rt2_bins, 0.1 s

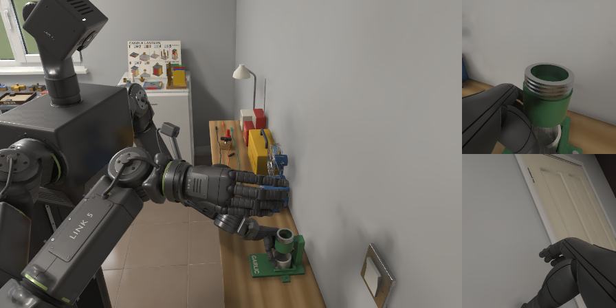R 541 -183 500, 80 55 -24, 60 -71 38, 81, tips 13 -10 103, 18 89 104, 3 90 105, -11 90 102, -24 88 86. L 573 120 39, 60 -35 -72, -50 -87 1, 47, tips 12 2 104, 12 -78 105, 5 -37 56, -8 -35 49, -18 -34 44. Base. Camera 597 -603 791, -22 84 -50, 97 26 1

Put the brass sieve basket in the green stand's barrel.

0 128 128 128 128 128 128 0 128 128 128 128 128 128 128 128 128 128 128 128 128 128 128 120 133 135 129 129 126 101 128 128 128 128 128 128 128 128 130 128 128 128 128 128 128 128 128 128
